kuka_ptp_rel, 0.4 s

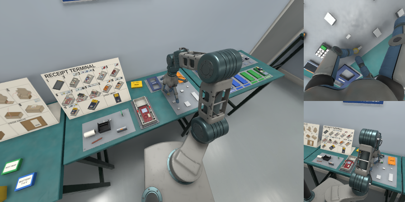R joints 40 -57 18 106 0 56 -93, 544 -2 34, 0 0 -100, -34 94 0, 13, tips 0 -16 158, 124 0 138, 0 16 158, -124 0 138. Torso joints 477. Base. Camera 13 158 637, 59 -4 -81, -6 -100 0

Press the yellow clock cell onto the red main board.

PTP_REL {A1 -1.54, A2 2.03, A3 -1.28, A4 -1.04, A5 0.02, A6 2.25, A7 11.20}
GRIP(12.9)
